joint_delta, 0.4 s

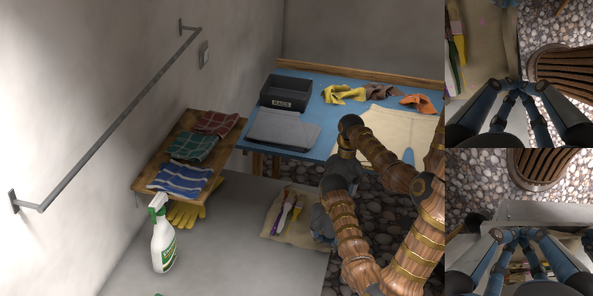R joints -87 42 137 119 -23 -93 -106, 369 -256 947, 0 14 -99, 65 75 11, 3, tips 0 -11 180, 12 0 180, -1 12 180, -10 -1 178. L joints 62 28 -125 110 28 -79 106, 369 -65 949, -1 -28 -96, -78 -60 18, 0, tips 0 10 178, 13 0 178, 2 -6 176, -9 0 178. Torso joints 665. Base. Camera 279 1205 2206, 27 -76 -59, -95 -32 -1

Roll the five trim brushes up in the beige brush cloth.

R501508515499500512488497t500526482i462499472m501464473r534501473 L506503482500495509510500t500477484i466500475m498527479r533501475 B500500500
